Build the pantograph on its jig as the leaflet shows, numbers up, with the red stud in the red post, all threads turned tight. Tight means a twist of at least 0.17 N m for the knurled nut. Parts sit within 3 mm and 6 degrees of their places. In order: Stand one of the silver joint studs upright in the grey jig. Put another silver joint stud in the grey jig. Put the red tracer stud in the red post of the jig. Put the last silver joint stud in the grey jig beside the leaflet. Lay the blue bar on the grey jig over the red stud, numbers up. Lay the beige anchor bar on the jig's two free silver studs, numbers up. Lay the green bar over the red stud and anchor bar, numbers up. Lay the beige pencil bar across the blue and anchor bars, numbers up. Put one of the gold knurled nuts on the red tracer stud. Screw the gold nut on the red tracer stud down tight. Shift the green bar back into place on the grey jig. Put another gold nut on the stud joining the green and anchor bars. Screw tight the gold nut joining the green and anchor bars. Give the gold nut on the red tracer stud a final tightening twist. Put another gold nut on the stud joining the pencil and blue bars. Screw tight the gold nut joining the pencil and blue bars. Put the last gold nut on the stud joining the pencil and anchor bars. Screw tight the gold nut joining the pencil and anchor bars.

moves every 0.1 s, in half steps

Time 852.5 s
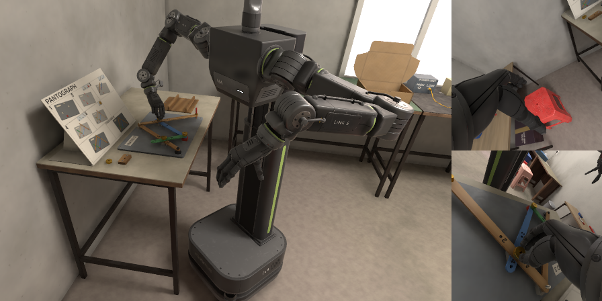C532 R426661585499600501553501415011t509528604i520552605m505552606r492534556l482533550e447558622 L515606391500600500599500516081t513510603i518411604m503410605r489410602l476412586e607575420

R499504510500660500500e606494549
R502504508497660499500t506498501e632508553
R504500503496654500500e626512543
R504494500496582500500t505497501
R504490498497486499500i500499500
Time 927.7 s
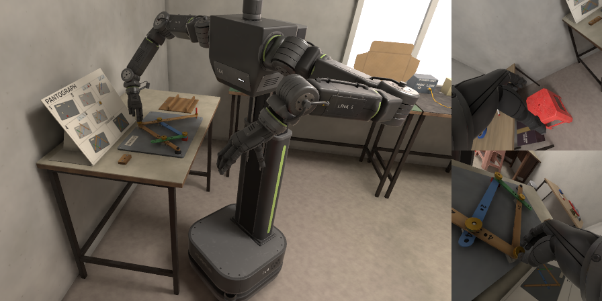C532 R404660574499600499546500411012t512527604i520551605m505554607r492534555l482533550e436559613 L515597391500600500599500516081t513510603i518411604m503410605r489410602l476412586e607565420

R501498502502346499500
R501498502502344499500m500498499
R501498502503344501500
R499500503504342500500e456510440
R499504503504342500500
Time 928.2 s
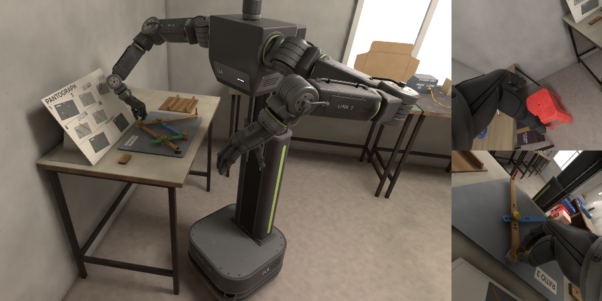C532 R404660575499600499599501490011t513527604i520551605m505552606r492534555l482533550e425564601 L515597391500600500599500516081t513510603i518411604m503410605r489410602l476412586e607565420

R497508499503372501500
R497510499502460499500
R500510500502552499500
R501508502500618500500e513500520
R501508502500646500500
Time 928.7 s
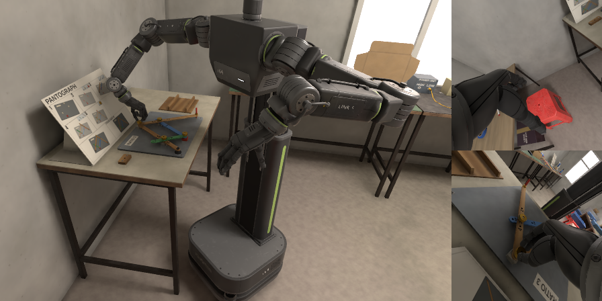C532 R404661575500600500600500499011t513527604i520551605m505550604r492534555l482533550e423565598 L515597391500600500599500516081t513510603i518411604m503410605r489410602l476412586e607565420

R498506501500656500500
R496506502500658500500m500502501
R497506504498660501500
R497504504498656501500
R498502505500640500500m501503502
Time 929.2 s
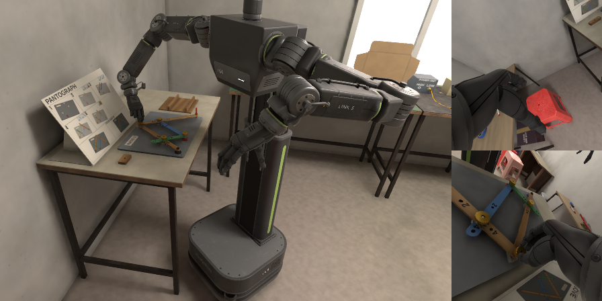C532 R404661574499600500546500411011t513527604i520551605m505551604r492534555l482533550e432561610 L515597391500600500599500516081t513510603i518411604m503410605r489410602l476412586e607565420

R498500505500624500500
R498498505500590500500e544480535
R500494504500512500500m500503502
R499490503500432500500
R499492503500378500500
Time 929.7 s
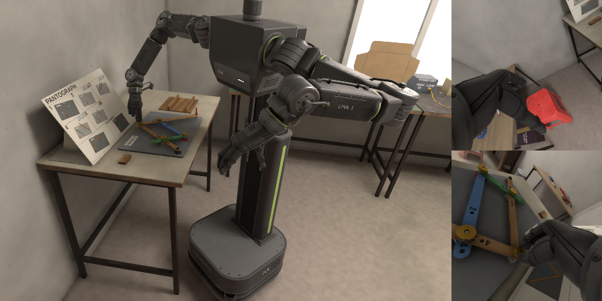C532 R404660574499600500528500404013t513527604i520551605m506554606r492534555l482533550e438558615 L515597391500600500599500516081t513510603i518411604m503410605r489410602l476412586e606566420

R499496503500354500500m499499500e434526438
R501498502502346499500m499498499
R498496501502344499500
R501498502504344498500m500499499
R501500502504344500500
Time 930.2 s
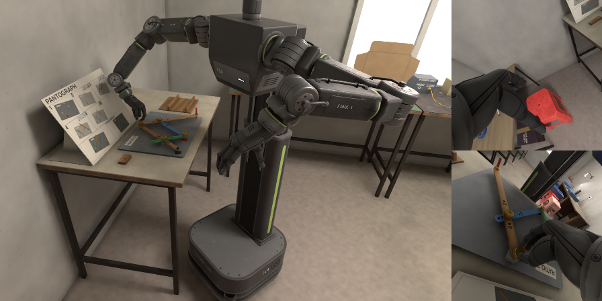C532 R404660575499600499595500468012t513527604i520551605m505552605r492534555l482533550e426563603 L515597391500600500599500516081t513510603i518411604m503410605r489410602l476412586e607565420

R499504503503342501500e461508446
R498508501503372501500
R497508499502460499500
R499508498502552499500
R503508501500618500500
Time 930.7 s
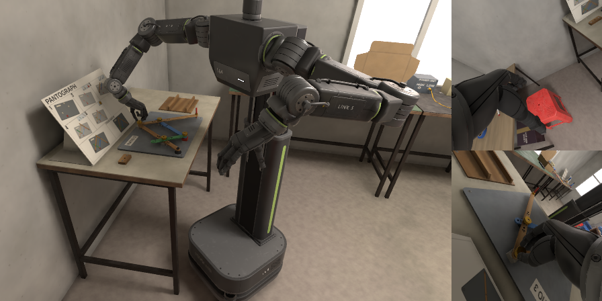C532 R404661575500600500598500519012t513527604i520551605m505551604r492534555l482533550e422565596 L515597391500600500599500516081t513510603i518411604m503410605r489410602l476412586e607565420

R501506502500646500500m500500501
R499506503500656500500
R498506501500658500500m500501502
R496506502498658501500
R497502504498660501500m500502502
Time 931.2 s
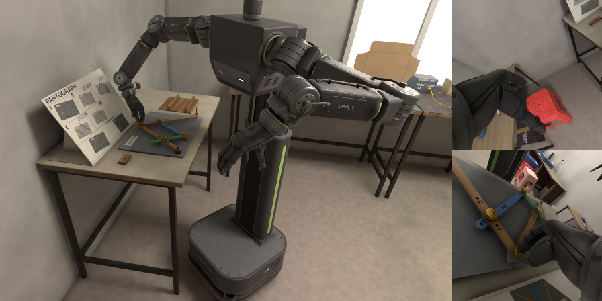C532 R404661574499600500563500423012t513526604i520551605m505550604r492534555l482533550e430563607 L515597391500600500599500516081t513510603i518411604m503410605r489410602l476412586e607565420

R498496505498660501500
R498490505499646498500m500503502e568462561 Le501500502
R499490507499602498500t500501500m500503502
hold
Rm500500499
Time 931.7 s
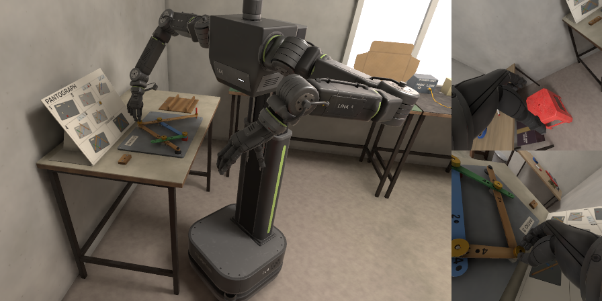C532 R404660575500600500492500400012t513527604i520551605m505553606r492534555l482533550e441557617 L515597391500600500599500516081t513510603i518411604m503410605r489410602l476412586e607565420

Rm500499499
hold
hold
R502498499500464500500
R502498499500416500500
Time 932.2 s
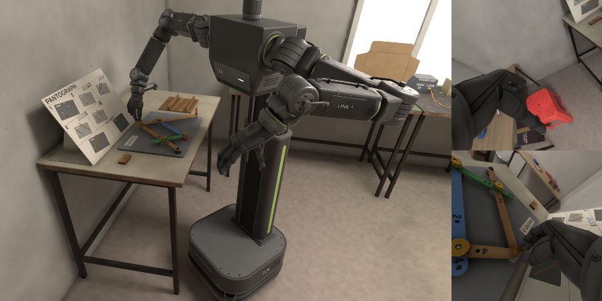C532 R404660575500600500500500400011t513527604i520551605m505552605r492534555l482533550e441557618 L515597391500600500599500516081t513510603i518411604m503410605r489410602l476412586e607565420

R500500500501376502500
R501500502500354500500
R501500502502346499500
R501500502502344499500
R499498503503342501500e446522434
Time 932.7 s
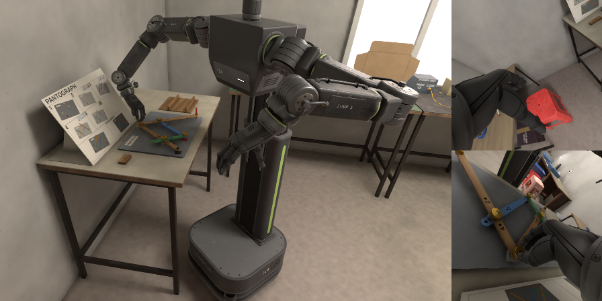C532 R404660574499600499585500448011t513527604i520551605m505552605r492534555l482533550e430563607 L515597391500600500599500516081t513510603i518411604m503410605r489410602l476412586e607565420

R499498503503342501500
R499500503504342500500
R498506501504346500500e466506450
R498510501503414501500
R499510498502508499500
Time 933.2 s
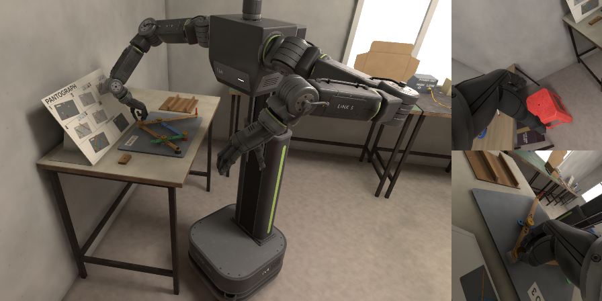C532 R404661575500600499593501536011t513527604i520551605m505552605r492534555l482533550e422565597 L515597391500600500599500516081t513510603i518411604m503410605r489410602l476412586e607565420

R500508500500590500500
R500508500500634500500
R498506501500652500500t500499500
R498506501500658500500
R496506502500660500500
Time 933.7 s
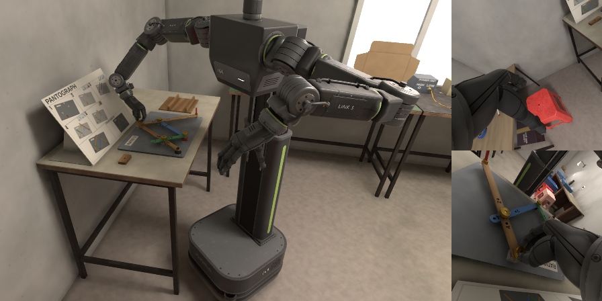C532 R404662574500600500585500447011t513527604i520551605m505550604r492534555l482533550e427564603 L515597391500600500599500516081t513510603i518411604m503410605r489410602l476412586e607565420

R497504504498660501500m500502502
R496502505498650501500
R497500506498638501500
R499498507499614498500m500503503e552474545 Le498500501
R500494504499536498500
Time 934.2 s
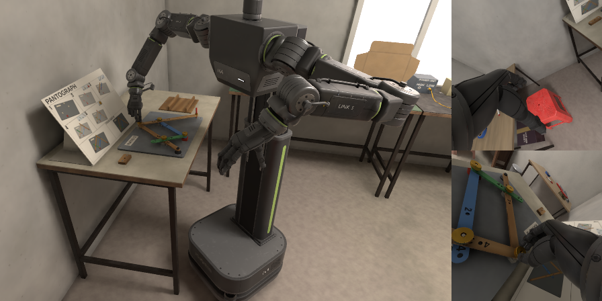C532 R404661574500600500507500400012t512527604i520551605m505552606r492534555l482533550e437558615 L515597391500600500599500516081t513510603i518411604m503410605r489410602l476412586e607565420

R501492502500450500500m500502502
R501494502500386500500
R499496503500358500500m500500499
R499498503502348499500m500499499
R501498502502344499500m500499499e438522429
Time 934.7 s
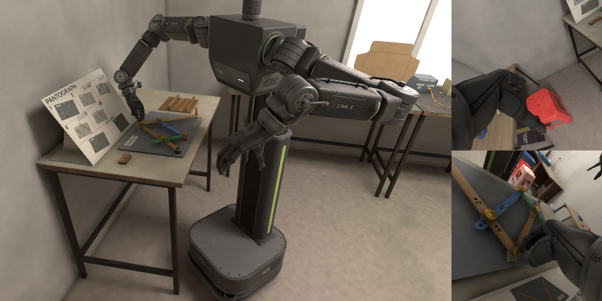C532 R404660574499600499569500428013t512526604i520551605m505553606r492534555l482533550e431562609 L515597391500600500599500516081t513510603i518411604m503410605r489410602l476412586e607565420

R501498502503342501500m500499499
R499498503503342501500
R498502501503342501500e460506444
R498506501504360500500
R497508499502442499500
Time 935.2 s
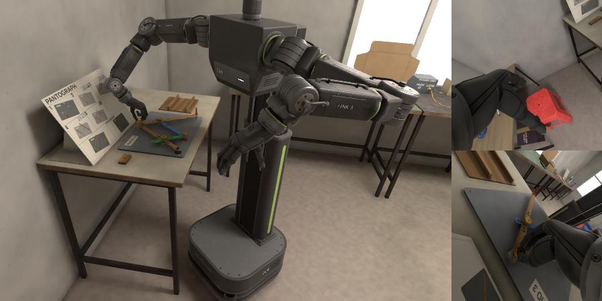C532 R404661575499600499594501535012t512526604i520551605m505552605r492534555l482533550e422564597 L515597391500600500599500516081t513510603i518411604m503410605r489410602l476412586e607565420

R500510500502536499500
R500508500500608500500
R501506502500642500500
R498506501500654500500t500501500
R496504502500658500500m500502502
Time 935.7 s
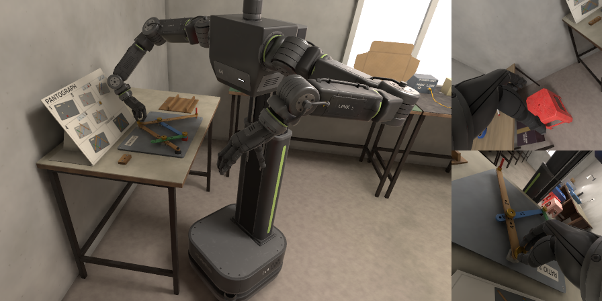C532 R404662574500600500592500461012t512526604i520551605m505551604r492534555l482533550e425565601 L515597391500600500599500516081t513510603i518411604m503410605r489410602l476412586e607565420

R496504502500660500500
R497504504498658501500
R498502505498644501500
R498500505500630500500t501502500m500503502
R498498505499600498500e547480540 Le498500501
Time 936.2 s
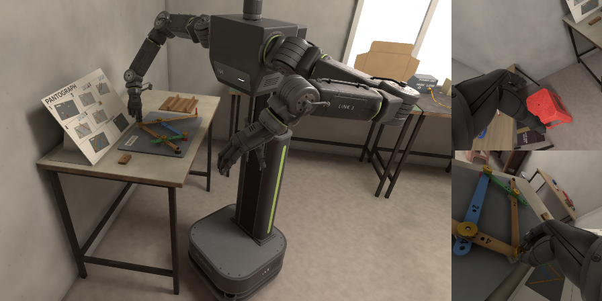C532 R404661574499600500516500401011t512527604i520551605m505551605r492534555l482533550e436559614 L515597391500600500599500516081t513510603i518411604m503410605r489410602l476412586e607565420

R500494504499522498500m500503502
R499492503500440500500t501500500
R501492502500382500500t500499500m499500501
R501496502500356500500m500499499
R501498502502346499500m500498499
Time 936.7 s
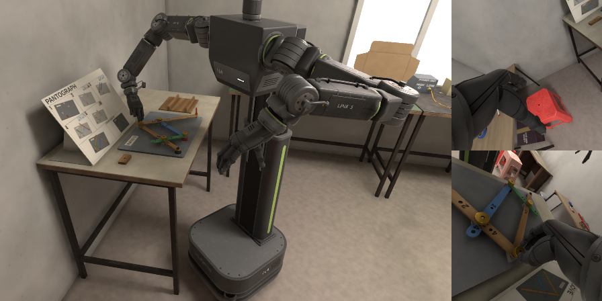C532 R404660574499600499553500415012t513527605i520551605m505553606r492534555l482533550e433561611 L515597391500600500599500516081t513510603i518411604m503410605r489410602l476412586e607565420

R501498502502344499500e438522429
R500498500502342499500
R498498501503342501500
R499502503503342501500e460504444
R498508501503366501500
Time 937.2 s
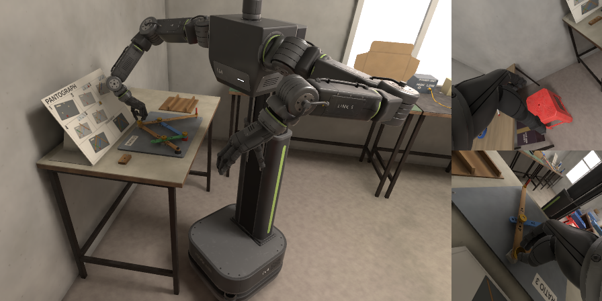C532 R404661575499600499598501521012t513527605i520551605m505552606r492534555l482533550e423564599 L515597391500600500599500516081t513510603i518411604m503410605r489410602l476412586e607565420

R497510499502450499500
R499510498502544499500
R501508502500612500500
R501506502500644500500
R498506501500656500500
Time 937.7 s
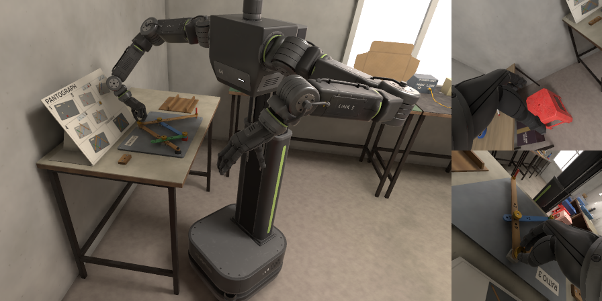C532 R404662574500600500598500480011t512527605i520551605m505550604r492534555l482533550e424565599 L515597391500600500599500516081t513510603i518411604m503410605r489410602l476412586e607565420

R498506501500658500500m500502501
R496506502500660500500
R497504504498656501500
R498502505498644501500m500503502
R498500505500630500500
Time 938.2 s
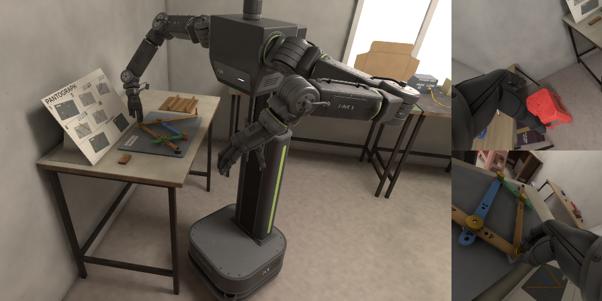C532 R404662574499600500530500405011t512527604i520551605m505551604r492534555l482533550e434560612 L515597391500600500599500516081t513510603i518411604m503410605r489410602l476412586e607565420

R498496505499594498500m500503503e546480539 Le498500501
R500492504500514500500
R499492503498434501500m500502502
R501494502500378500500
R498496501502354499500m500499499
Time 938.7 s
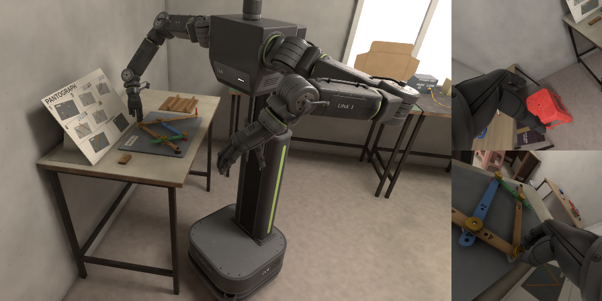C532 R404661575499600499537500407013t513527604i520551605m505553607r492534555l482533550e435559613 L515597391500600500599500516081t513510603i518411604m503410605r489410602l476412586e607565420

R501498502502346499500
R501498502502344499500m500498499
R501498502502342499500m500499499
R501500502504342500500
R498504501504342500500
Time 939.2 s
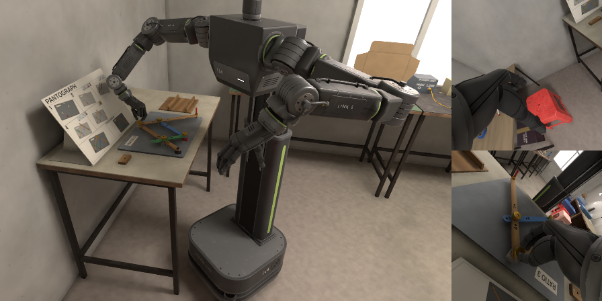C532 R404660575499600499600501490012t513527604i520551605m505552605r492534555l482533550e425564601 L515597391500600500599500516081t513510603i518411604m503410605r489410602l476412586e607565420

R497508499503372501500e473504460
R499510498502462499500
R500508500500554500500
R500506500500618500500
R500506500500646500500
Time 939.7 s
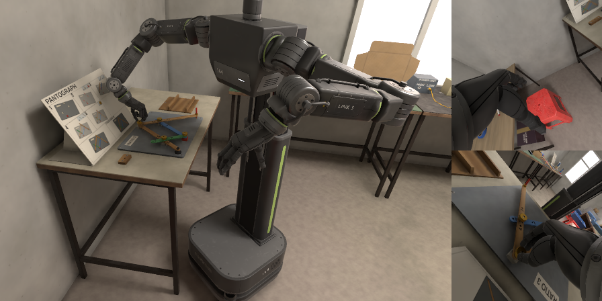C532 R404662575500600500600500499012t513527604i520551605m505551604r492534555l482533550e423565598 L515597391500600500599500516081t513510603i518411604m503410605r489410602l476412586e607565420

R498506501500656500500
R498506501500658500500m500501502
R496504502498660501500m500502502
R497502504498660501500
R497496504498660501500
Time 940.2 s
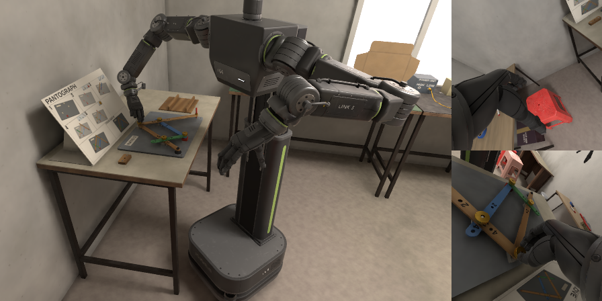C532 R404662574499600500545500410012t513526604i520551605m505550604r492534555l482533550e432562610 L515597391500600500599500516081t513510603i518411604m503410605r489410602l476412586e607565420

R498490505499646498500t500501500m500503503
R499490507499602498500m499504502
hold
Rm500500499
Rm501498499
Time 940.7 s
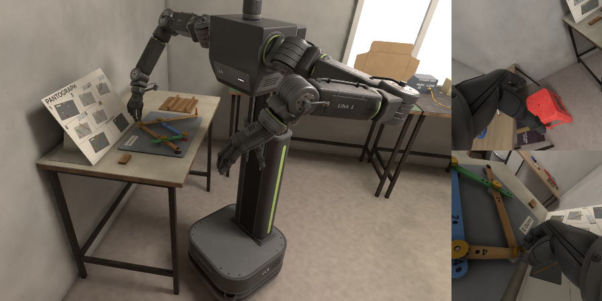C532 R404661575500600500491500400012t513527604i520551605m505553606r492534555l482533550e440556617 L515597391500600500599500516081t513510603i518411604m503410605r489410602l476412586e607565420

hold
R502498499
R502498499500466500500
R502498499501416502500
R500500500501376502500
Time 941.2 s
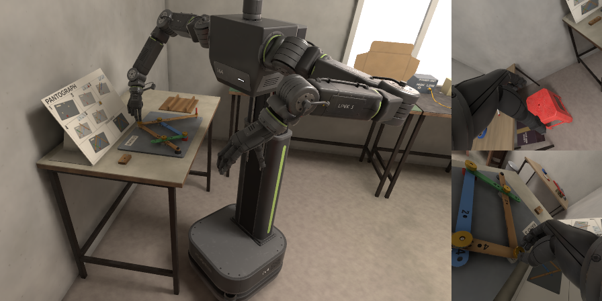C532 R404660574499600500517500401011t513527604i520551605m506552606r492534555l482533550e439557616 L515597391500600500599500516081t513510603i518411604m503410605r489410602l476412586e607565420

R501500502502354499500
R499500503502346499500
R500500504502344499500e440528432
R499498503502342499500
R499498503504342500500
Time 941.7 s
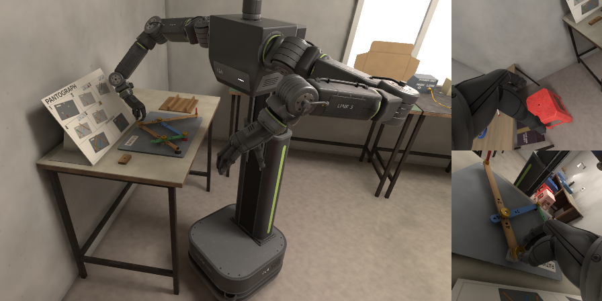C532 R404661574499600498591500458011t513527604i520551605m506552606r492534555l482533550e427564604 L515597391500600500599500516081t513510603i518411604m503410605r489410602l476412586e607565420

R499500503504342500500
R498506501503346501500e467506452
R499508498502414499500
R499510498502508499500
R500508500502590499500
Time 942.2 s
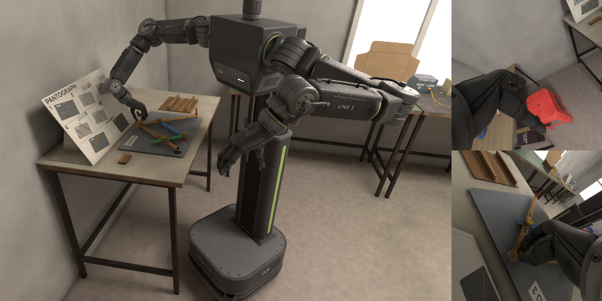C532 R404662575500600500596500527011t513527604i520551605m506551605r492534555l482533550e422565597 L515597391500600500599500516081t513510603i518411604m503410605r489410602l476412586e607565420

R501508502500634500500m499500500
R499506503500652500500
R498506501500658500500
R496506502500660500500
R496504502498660501500m500502502
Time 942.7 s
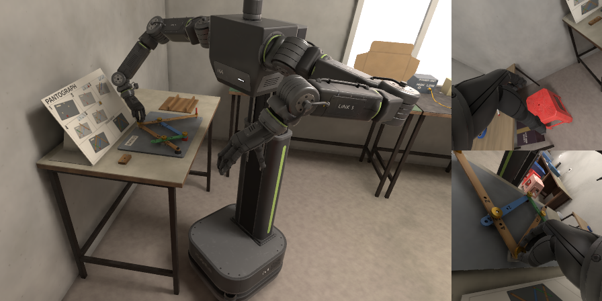C532 R404662574500600500571500430011t512527604i520551605m505550604r492534555l482533550e429564606 L515597391500600500599500516081t513510603i518411604m503410605r489410602l476412586e607565420

R497502504498650501500
R498500505498638501500m500503503
R499498507500614500500e552474545 Le498500501
R500494504500536500500t500499500m500503502
R501492502500452500500
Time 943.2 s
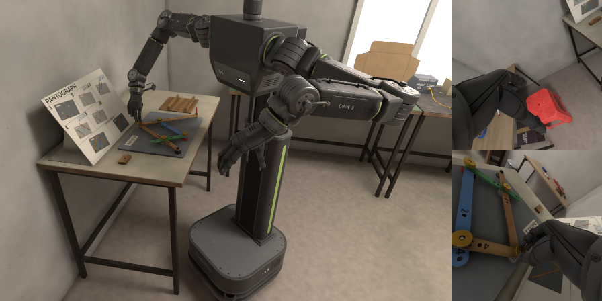C532 R404661574499600500510500400012t512527604i520551605m505553606r492534555l482533550e439558616 L515597391500600500599500516081t513510603i518411604m503410605r489410602l476412586e607565420

R501494502499386498500
R499496503502358499500m500499499
R499498503502346499500
R501498502502344499500t500501500e438522429
R501498502502344499500
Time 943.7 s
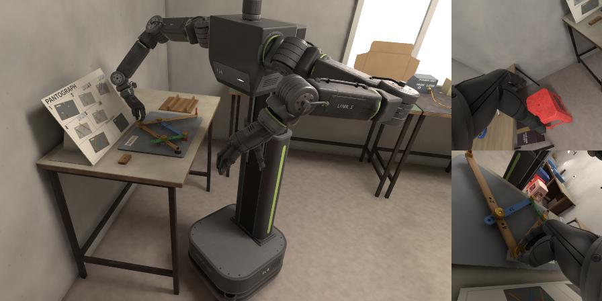C532 R404661574499600499589500454012t512527604i520551605m505552605r492534555l482533550e429563606 L515597391500600500599500516081t513510603i518411604m503410605r489410602l476412586e607565420

R499498503503342501500
R499502503504342500500
R498506501504358500500e471502455
R499510498502442499500
R499510498502536499500
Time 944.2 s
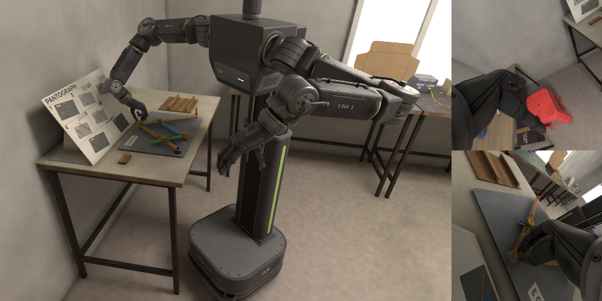C532 R404661575500600500593500537012t512527604i520551605m505552605r492534555l482533550e422564596 L515597391500600500599500516081t513510603i518411604m503410605r489410602l476412586e607565420

R500508500500608500500
R500506500500642500500
R498506501500654500500
R498506501500658500500
R497506504498660501500t501500500
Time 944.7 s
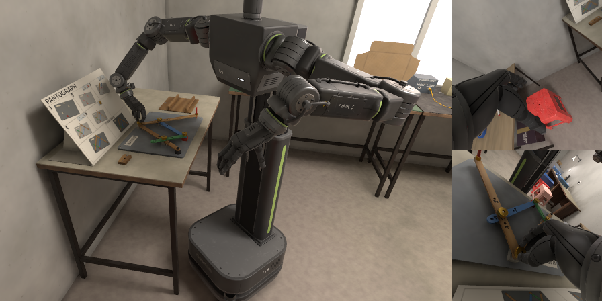C532 R404662574500600500581500442011t512527604i520551605m505551604r492534555l482533550e427564603 L515597391500600500599500516081t513510603i518411604m503410605r489410602l476412586e607564420

R497504504498658501500
R497502504500650500500m500502502
R497500506500640500500e561468558 Le498500501
R498496505500586500500
R500492504498498501500m500503502
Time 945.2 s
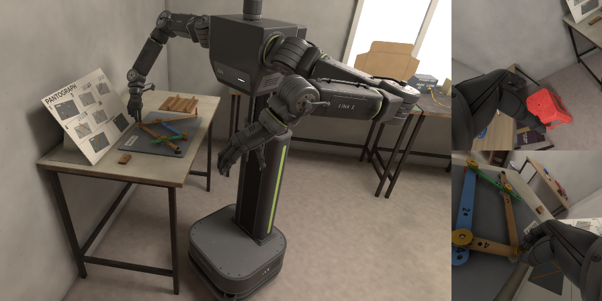C532 R404661574499600500507500400012t513527604i520551605m505552606r492534555l482533550e438558615 L515597391500600500599500516081t513510603i518411604m503410605r489410602l476412586e607564420

R501490502500418500500
R500492500500370500500m500500501
R499496503502352499500m500499499
R500498504502346499500e438528432
R501500502504344498500m500499499 Le501508502
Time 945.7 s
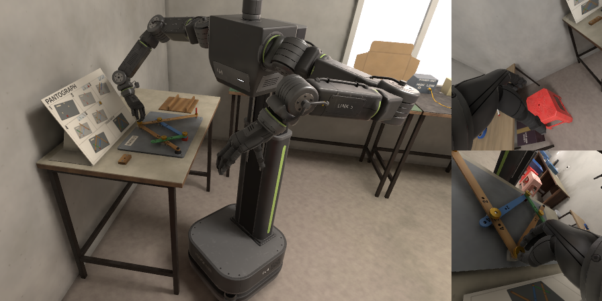C532 R404661575499600499583500444012t513527604i520551605m505552605r492534555l482533550e430562607 L515597391500600500599500516081t513510603i518411604m503410605r489410602l476412586e607564420

R501498502504342498500
R501500502504342500500
R498504501503342501500e466506450
R497508499502396499500
R499510498502490499500
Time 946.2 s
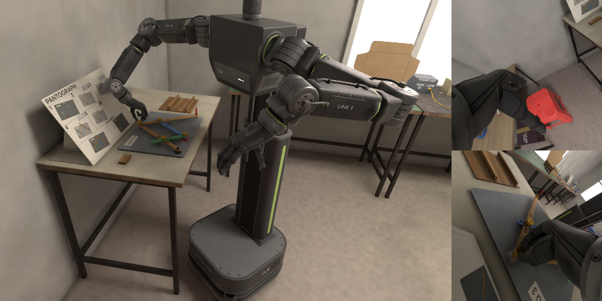C532 R404661575500600499593500537012t513527604i520551605m505552605r492534555l482533550e422565597 L515597391500600500599500516081t513510603i518411604m503410605r489410602l476412586e607565420

R500510500502576499500
R501508502500628500500
R499506503498650501500
R498506501498658501500
R496506502500660500500
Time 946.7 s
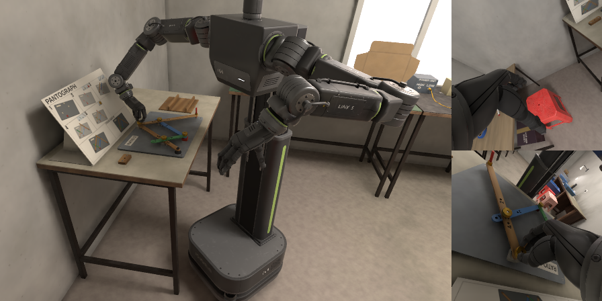C532 R404662574500600500592500461012t513527604i520551605m505550604r492534555l482533550e426565603 L515597391500600500599500516081t513510603i518411604m503410605r489410602l476412586e606565420

R496506502500660500500m500502502
R497504504500658500500
R496500505500652500500t500501500e562462560
R497496506500614500500m500503502
R498492505499526498500m500503502
